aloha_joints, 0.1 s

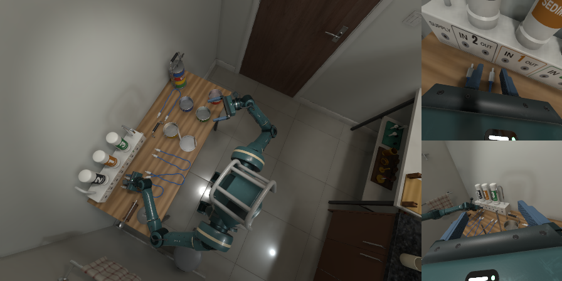R joints -28 54 71 127 -54 60 -29, 344 -364 384, 76 65 -7, 65 -76 -1, 110. L joints 59 29 -67 82 -164 67 66, 674 189 75, 78 16 -61, 19 -98 -1, 37. Torso joints 422. Base. Camera 182 92 1375, 9 -28 -95, -90 -44 5
[1.033, 0.506, -1.174, 1.428, -2.868, 1.169, 1.161, 0.34, -0.497, 0.935, 1.233, 2.213, -0.951, 1.052, -0.501, 1.00, 0.422, 0.000, 0.000, 0.000]

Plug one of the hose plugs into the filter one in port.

[1.040, 0.502, -1.191, 1.408, -2.858, 1.156, 1.173, 0.34, -0.497, 0.936, 1.233, 2.213, -0.950, 1.053, -0.501, 1.00, 0.421, 0.000, 0.000, 0.000]
